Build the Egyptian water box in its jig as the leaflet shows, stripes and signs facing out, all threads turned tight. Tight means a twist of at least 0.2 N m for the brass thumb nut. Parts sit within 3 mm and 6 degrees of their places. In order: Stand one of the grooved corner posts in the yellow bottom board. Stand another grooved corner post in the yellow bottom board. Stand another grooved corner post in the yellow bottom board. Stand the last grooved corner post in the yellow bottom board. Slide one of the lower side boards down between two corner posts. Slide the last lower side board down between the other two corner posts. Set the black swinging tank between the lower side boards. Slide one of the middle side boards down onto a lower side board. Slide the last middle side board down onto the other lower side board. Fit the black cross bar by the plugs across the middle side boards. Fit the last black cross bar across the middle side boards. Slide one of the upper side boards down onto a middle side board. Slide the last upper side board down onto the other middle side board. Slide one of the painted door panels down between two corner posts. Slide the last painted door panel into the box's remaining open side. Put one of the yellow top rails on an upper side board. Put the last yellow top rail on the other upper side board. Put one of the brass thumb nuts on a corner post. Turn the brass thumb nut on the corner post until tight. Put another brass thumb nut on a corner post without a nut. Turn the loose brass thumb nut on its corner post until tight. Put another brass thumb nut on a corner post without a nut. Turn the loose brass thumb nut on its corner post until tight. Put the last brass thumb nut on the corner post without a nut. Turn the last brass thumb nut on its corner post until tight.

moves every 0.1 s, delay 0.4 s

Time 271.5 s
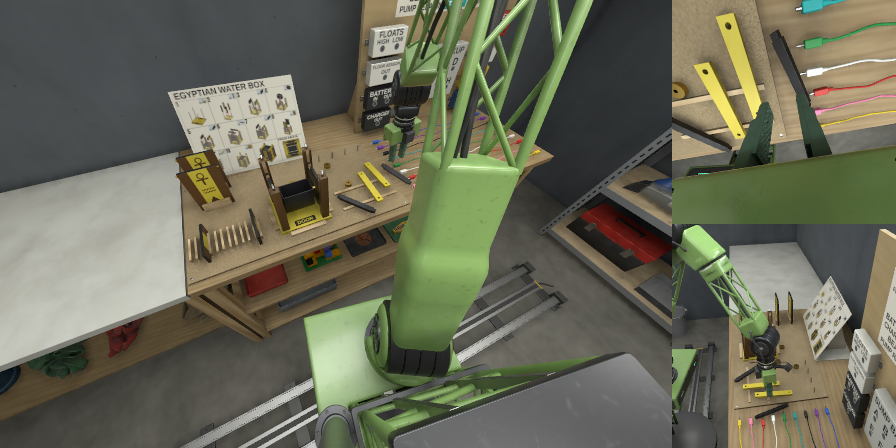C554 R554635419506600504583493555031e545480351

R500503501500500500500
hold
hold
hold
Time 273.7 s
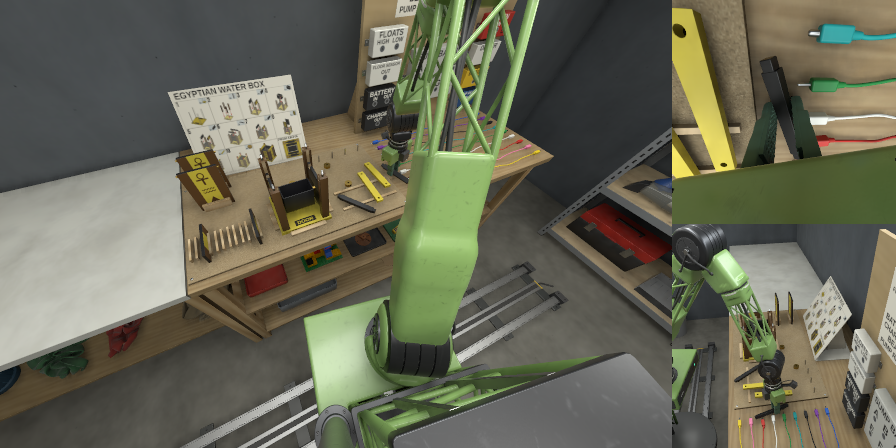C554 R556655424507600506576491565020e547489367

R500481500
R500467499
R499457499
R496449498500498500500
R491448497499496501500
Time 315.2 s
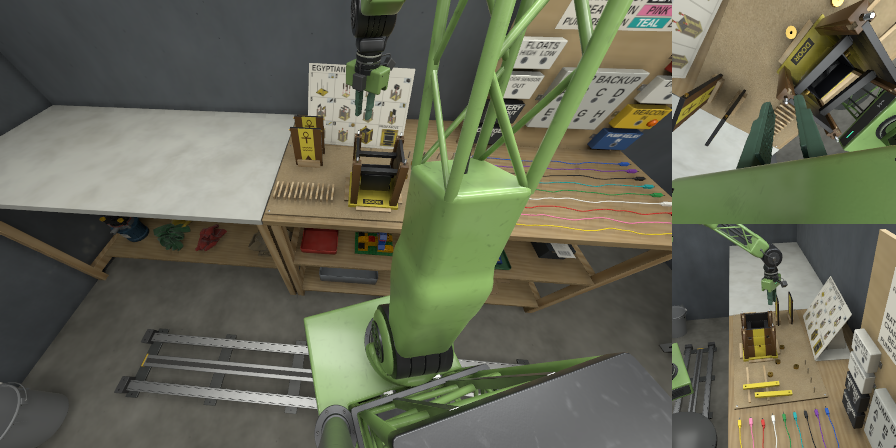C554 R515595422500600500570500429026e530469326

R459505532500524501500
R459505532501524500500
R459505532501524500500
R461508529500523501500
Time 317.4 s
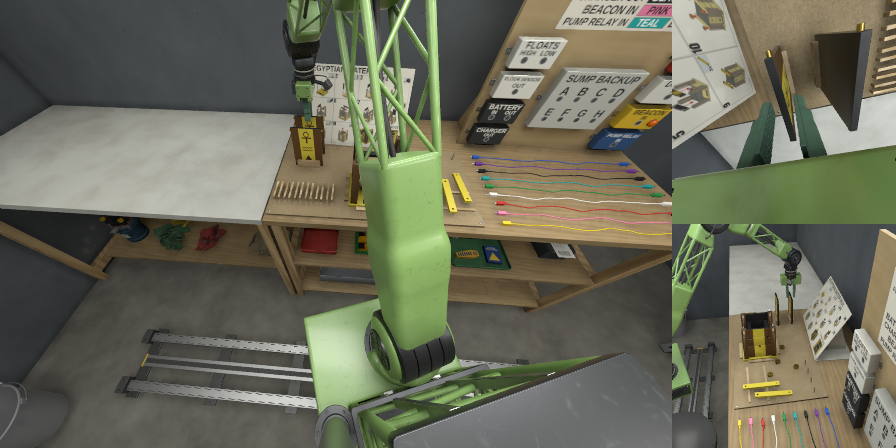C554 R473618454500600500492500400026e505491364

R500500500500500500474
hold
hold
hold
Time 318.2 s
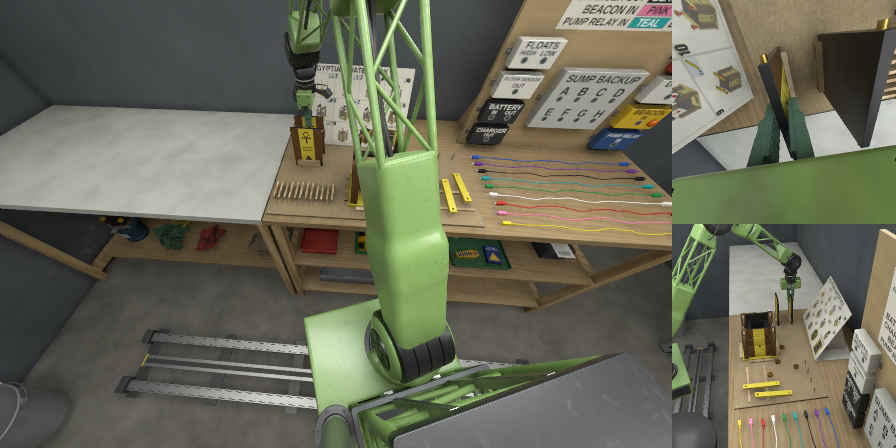C554 R473621454500600500492500400009e505492365

R500492500
R500482500
R500467500
R500456500
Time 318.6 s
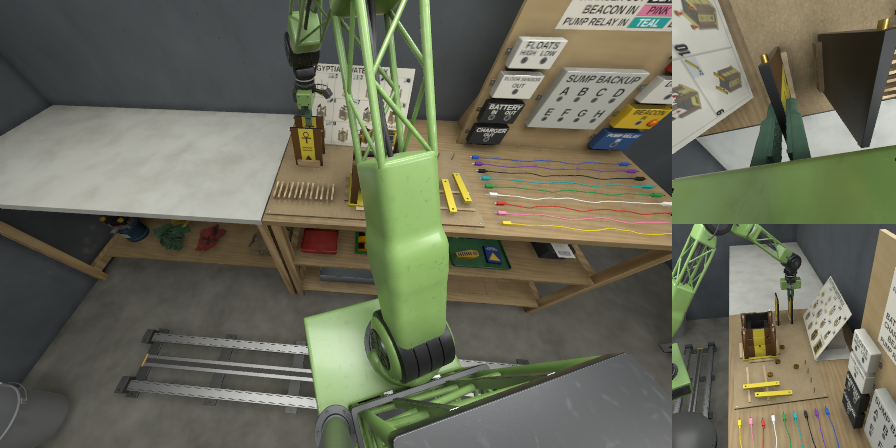C554 R473621454500600500492500400008e505492365

R501449500
R502447499500498500500
R506447496499492500500
R510449493500485500500
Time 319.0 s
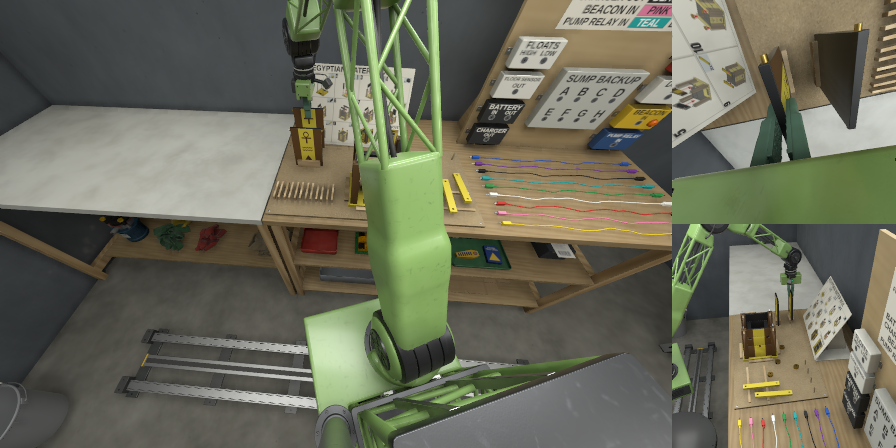C554 R473608454500600500492500400008e507488359

R515459491500478500500
R519470488500472500500
R521482487500470500500
R521488486500469500500
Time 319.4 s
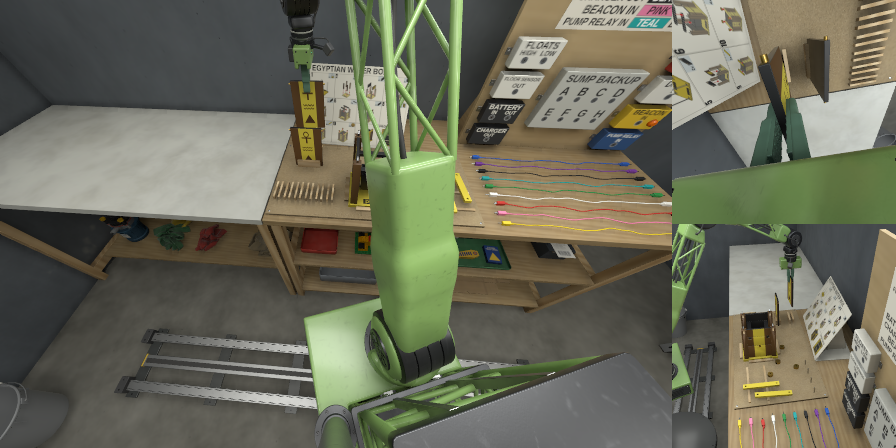C554 R476586453500600500504500400008e511482350

R521492486500469499500
R521494486500469499500
R521493486499469500500
R521493487499469500500
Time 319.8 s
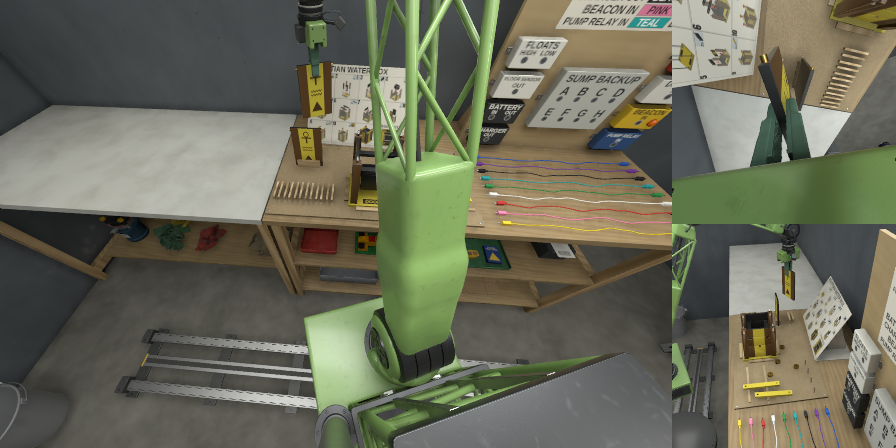C554 R483577448499600501541501409008e515478344

R521493486500469500500
R521493485500469500500
R521493486500469500500
R521494487500469500500
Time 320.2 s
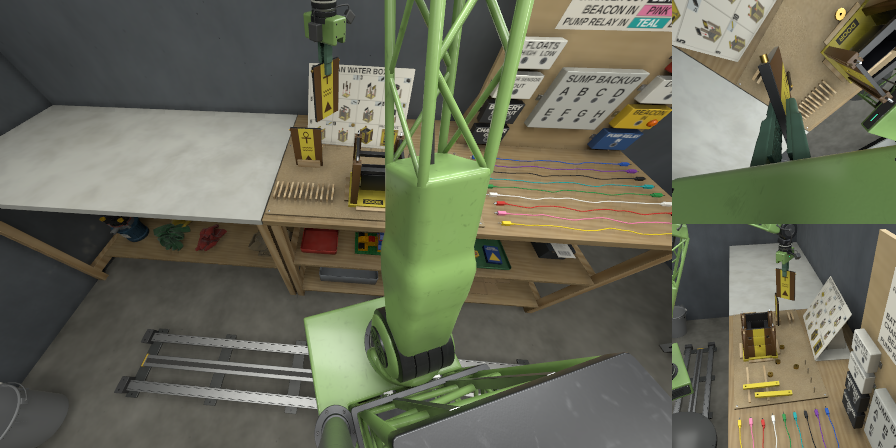C554 R493573441500600500582500442008e521473335

R522493487500469499500
R521492486500469499500
R521493486500469500500
R521493486500469500500
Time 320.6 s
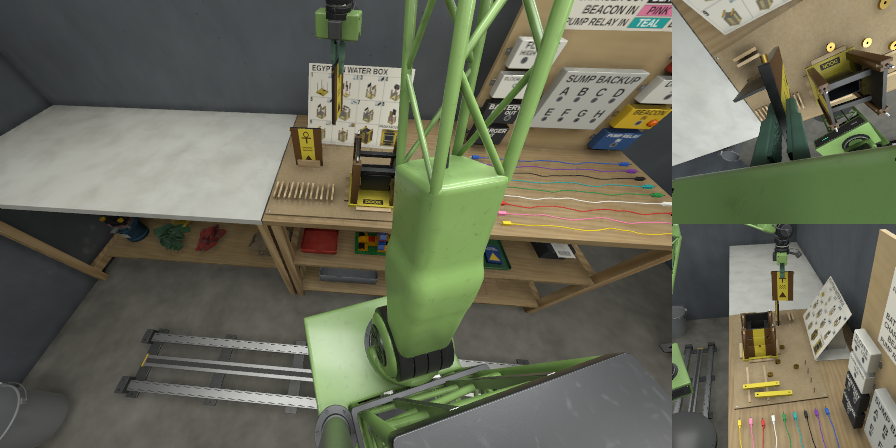C554 R503571435499600500599501486008e526470328

R521493486500469500500
R521494486500469500500
R521493486500469500500
R521493486500469499500
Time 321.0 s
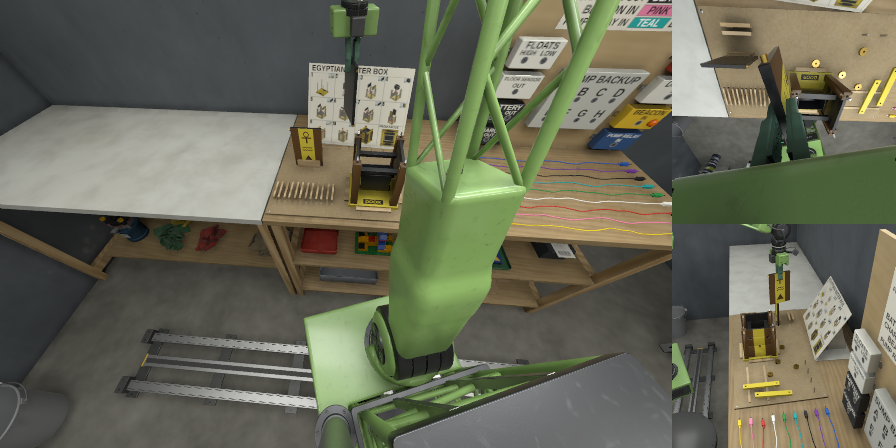C554 R512568429499600500595500532008e529468320

R521493487500469499500
R521493486500469500500
R521494486500469500500
R521496486500469500500
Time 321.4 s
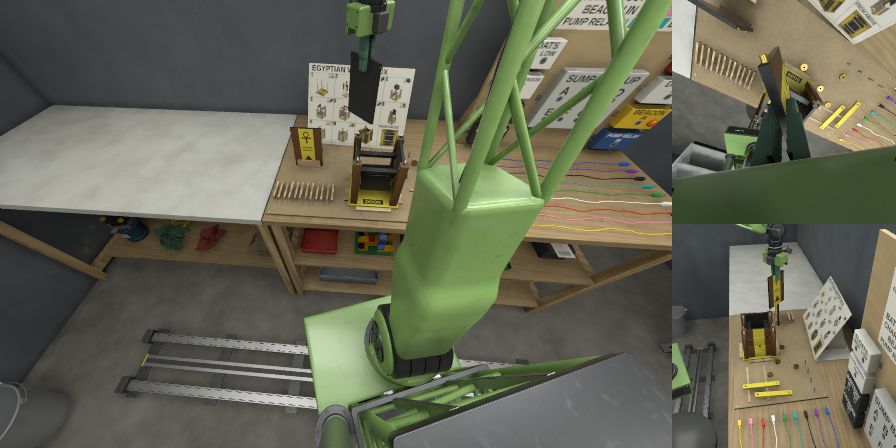C554 R521565423500600500570500571008e533466313

R518509488500473499500
R515522491500478499500
R508525495500487500500
R504519497500495500500
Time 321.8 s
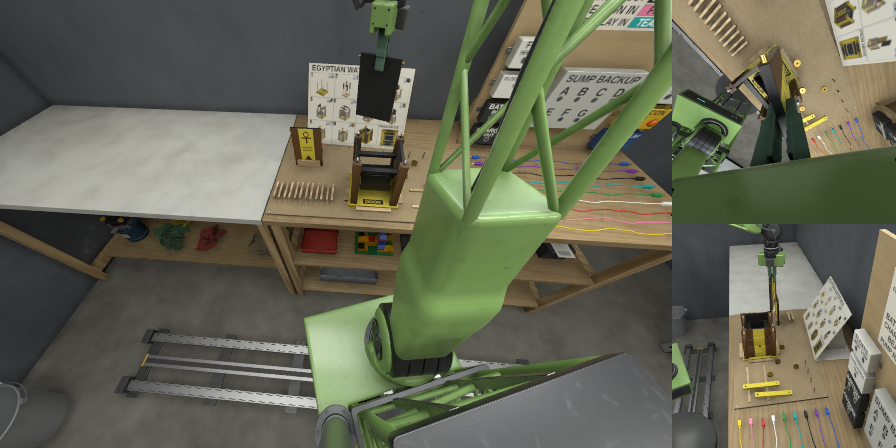C554 R530563417499600500530500595008e536464306

R500511500
hold
hold
hold
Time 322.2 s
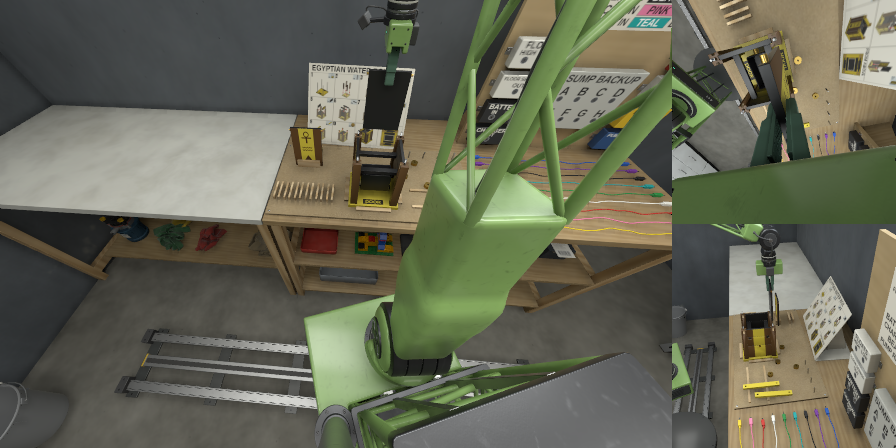C554 R534572414500600500509500600008e537464307

R500500500
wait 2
R501504499
R501509499
R500510500
R500509500
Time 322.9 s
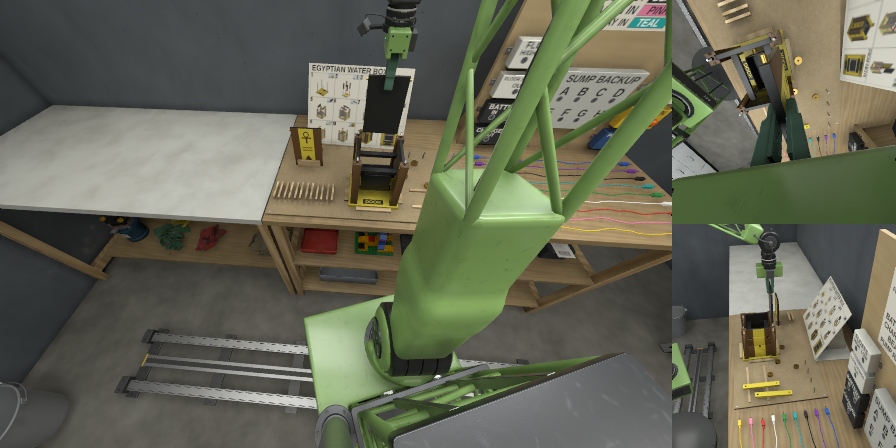C554 R534573414500600500509500600008e537464307

R500508499
R500507499
R500504500
hold
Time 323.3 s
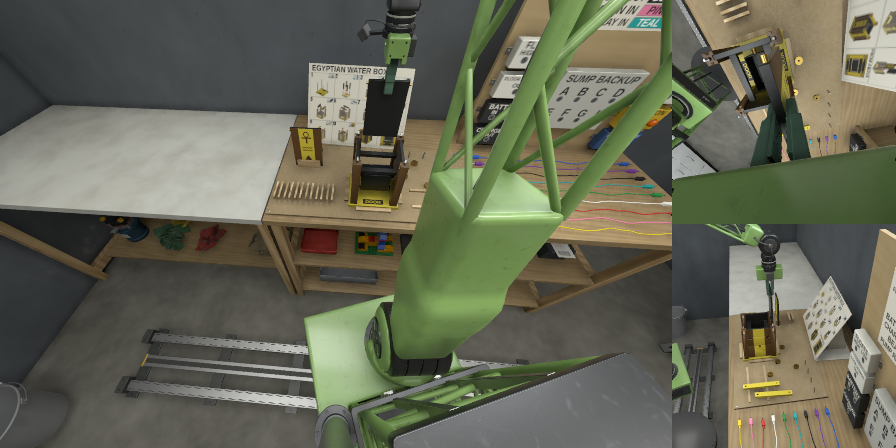C554 R534576414500600500509500600008e537464309

hold
hold
hold
R500507500
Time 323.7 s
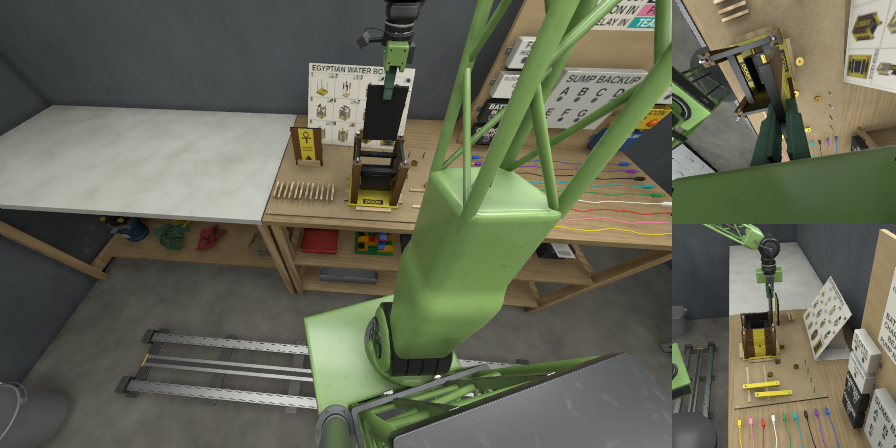C554 R534579414500600500509500600008e537465310

R500516500
R500527500
R500535500
R500541501
R500541500
R500540499
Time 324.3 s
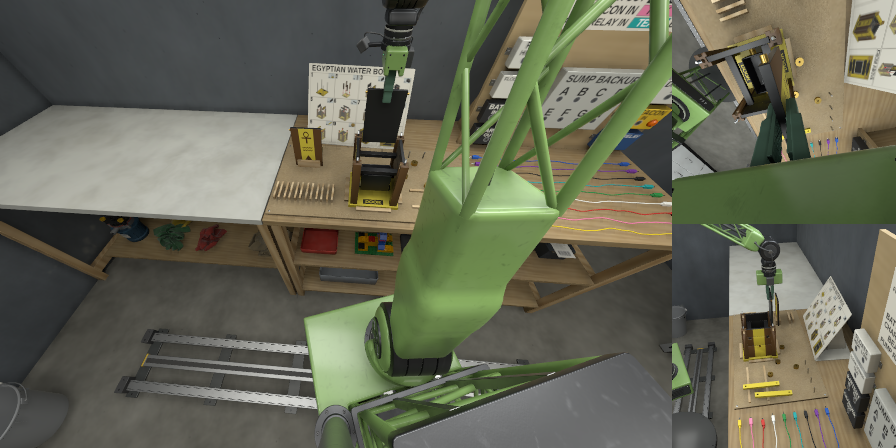C554 R534584414500600500509500600008e537465313

R500538500
R500531500
R500521500
R500514499
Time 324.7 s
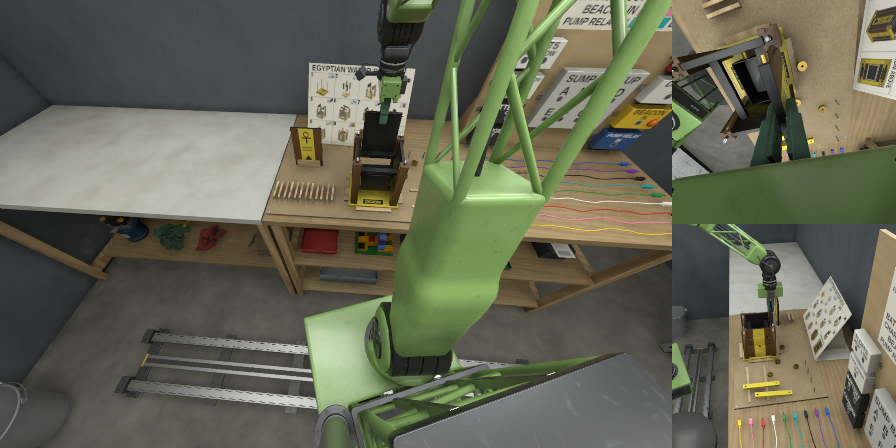C554 R534601414500600500509500600008e536468323

R500512500
R500509500
R500508500
hold
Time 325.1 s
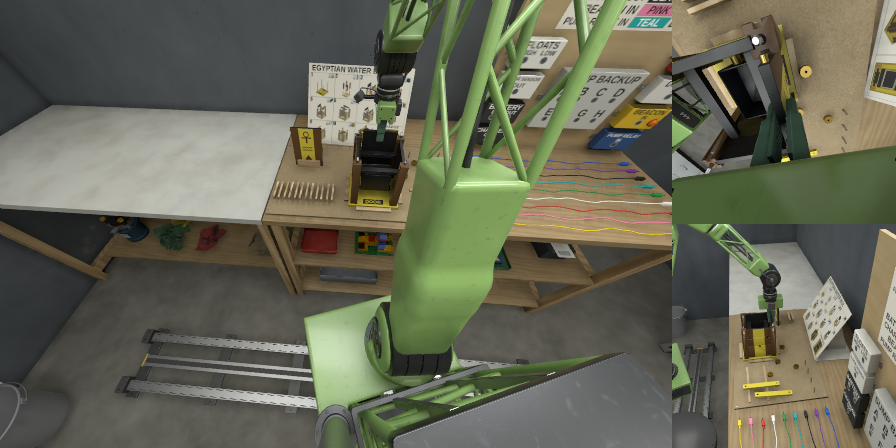C554 R534613414500600500509500600008e536471330

hold
R500501500
hold
hold
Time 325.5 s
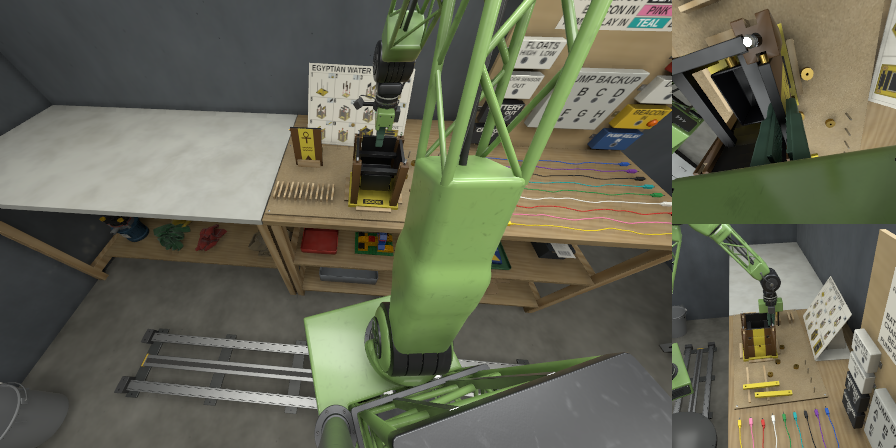C554 R534617414500600500509500600008e536472332

R500501500500500500513
hold
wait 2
R500496500
R500488500
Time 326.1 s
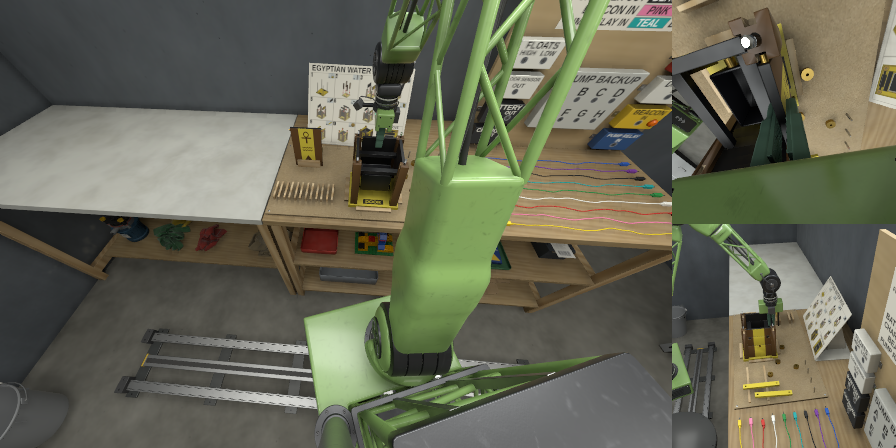C554 R534617414500600500509500600011e536472333

R499476500
R497464501
R488461504500500500505
R473467508
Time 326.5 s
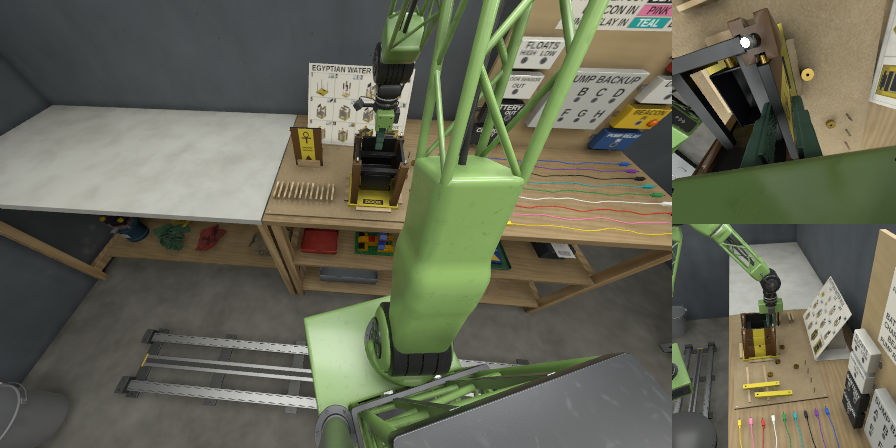C554 R534616414500600500509500600021e536471331

R459480513
R452493516
R450501517
R450502517
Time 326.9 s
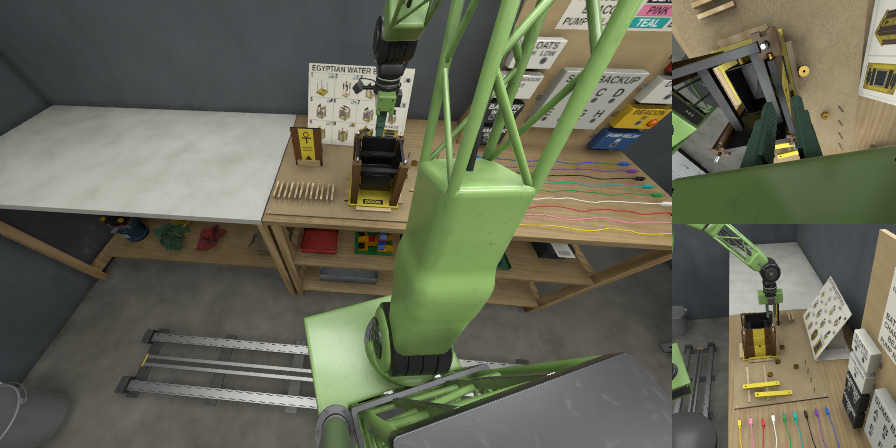C554 R530602415500600501509499600024e534468323

R450501516500499501500
R449502516
R449502516
R450502516
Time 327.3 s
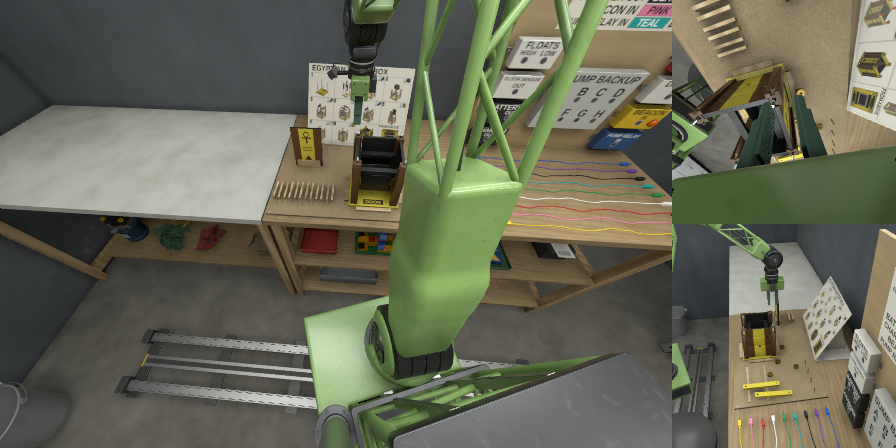C554 R510599422500600500509500600026e526470329

R453505516
R457511514
R468516510
R484517505
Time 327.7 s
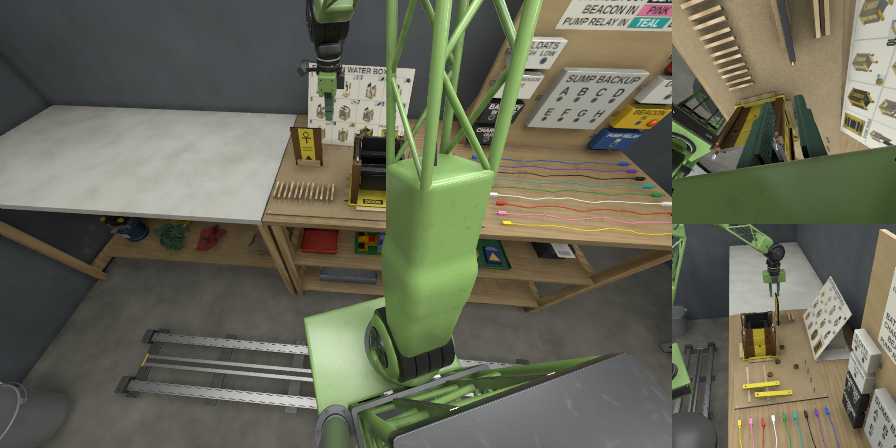C554 R488599429500600500508500600026e516475337

R496513502
R500507501500500500500
R500501500
hold
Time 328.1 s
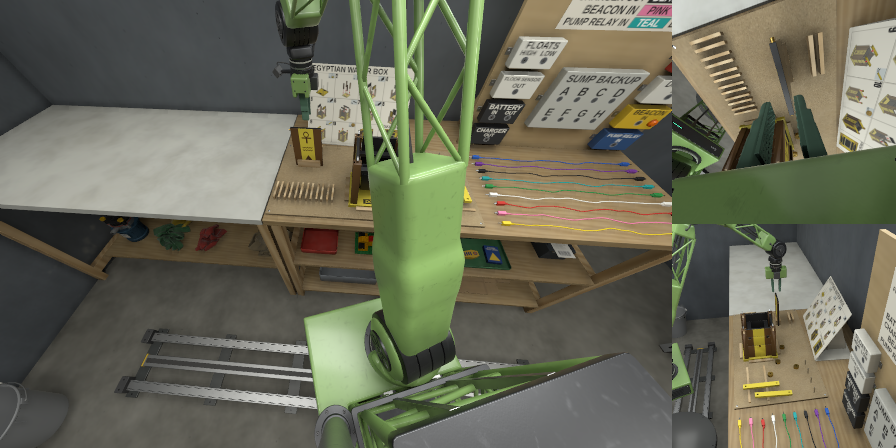C554 R472604434500600500508500600026e508479344

hold
hold
R500508500
R500517500
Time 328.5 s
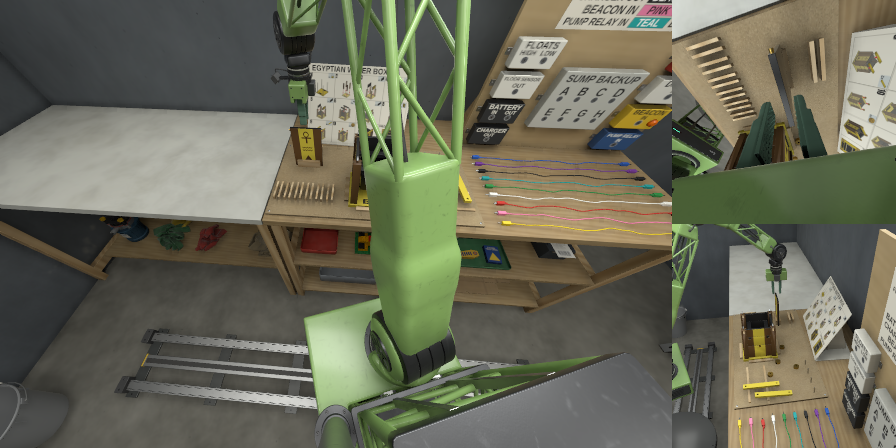C554 R472607434500600500508500600026e508480345

R500526500
R500529500
R500525500
R500517500
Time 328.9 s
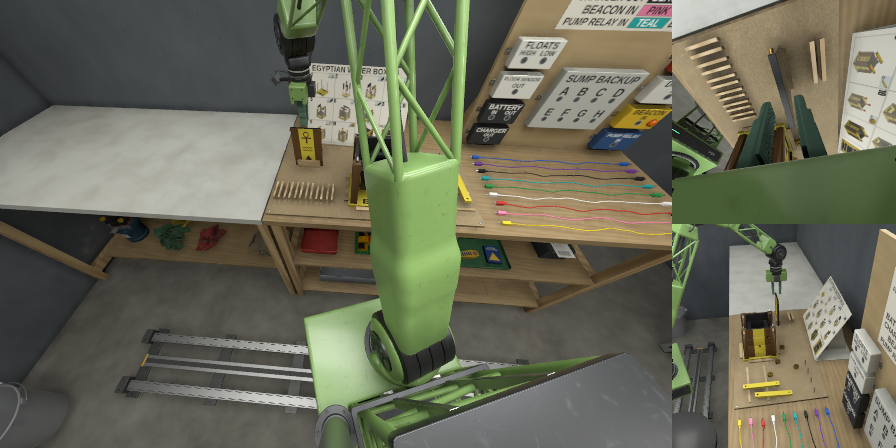C554 R472610434500600500508500600026e507481346

R500508499
R500503500
hold
R500500500500500500474
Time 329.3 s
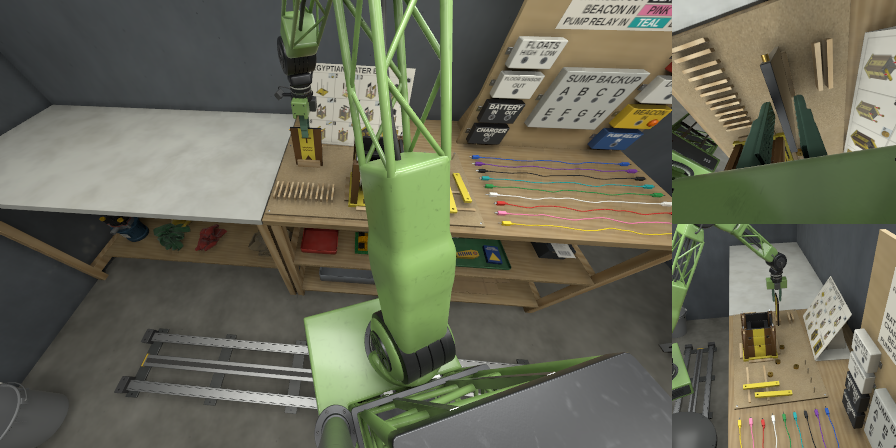C554 R472620434500600500508500600026e505484352

hold
R500500500
hold
hold
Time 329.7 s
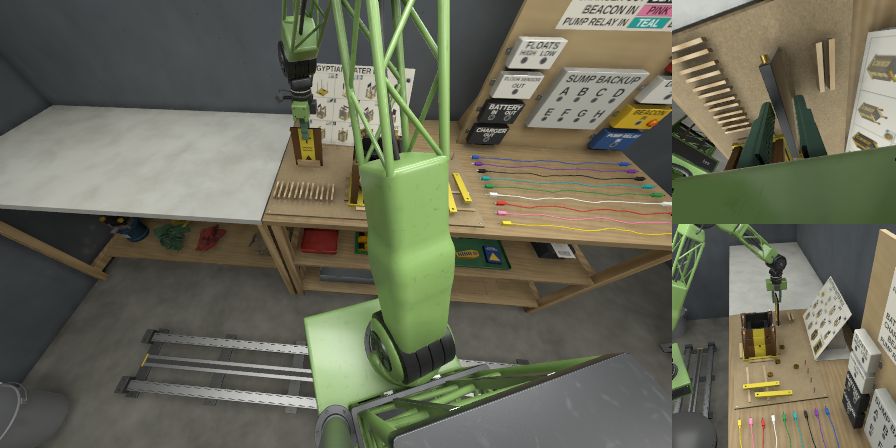C554 R472621434500600500508500600026e505484352

hold
hold
hold
R500492500
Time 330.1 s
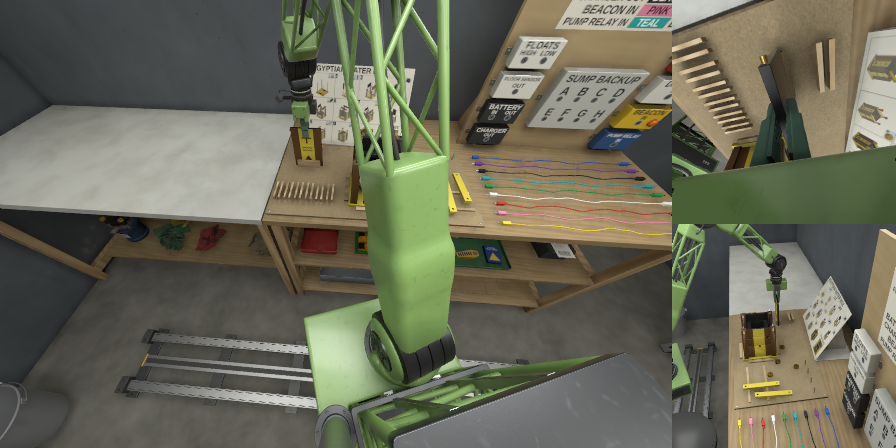C554 R472621434500600500508500600008e505484352

R500482500
R500468500
R500458500
R501451499
R503449497
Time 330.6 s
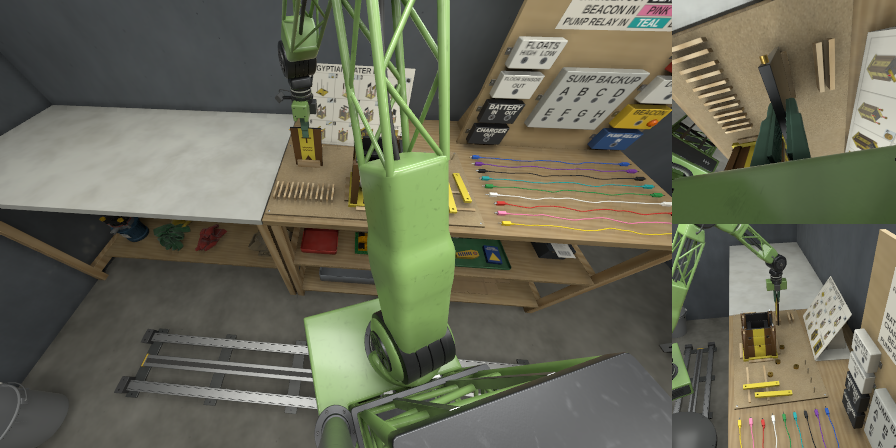C554 R472620434500600500508500600008e505483351

R508449494
R514452488
R522459480
R528466474
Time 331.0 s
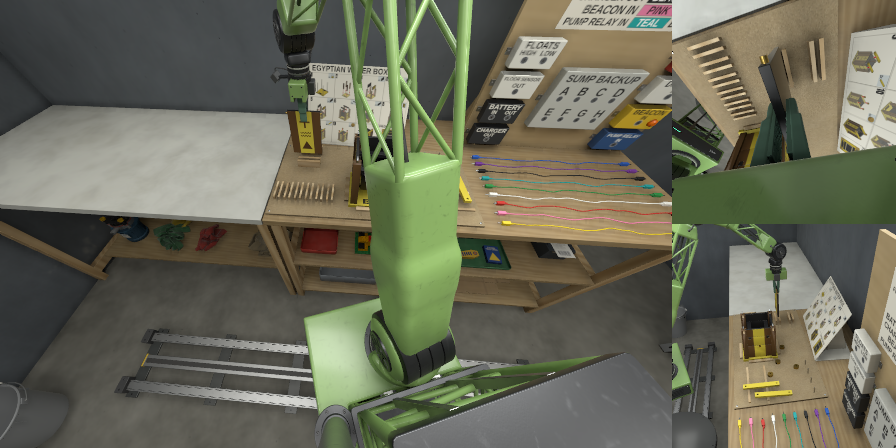C554 R472601434500600500508500600008e510477340

R533475469
R537484467
R538489466
R539490465
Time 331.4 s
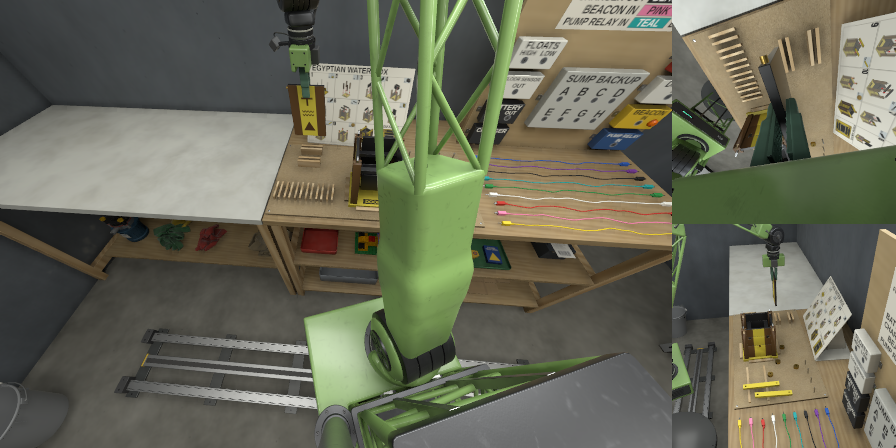C554 R479581427500600500508500600008e518470326

R539490465
R539490465
R538491465
R538491465
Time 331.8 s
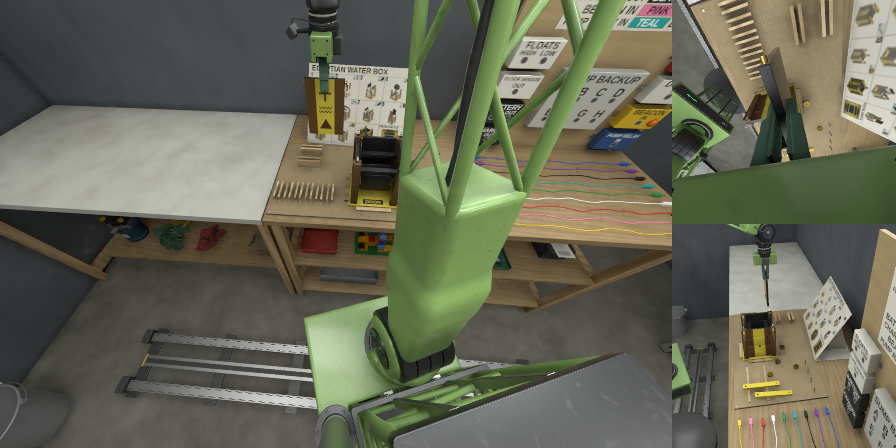C554 R495574413500600500508500600008e527465309

R539491465
R539492465
R536497468
R531503472
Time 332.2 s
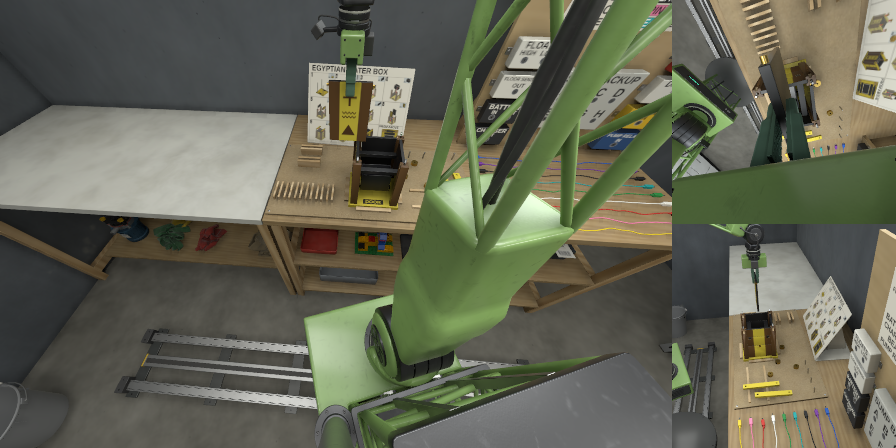C554 R512570398499600500508500600008e534461291

R520511483
R508515493
R502511500
R500503500500501500500
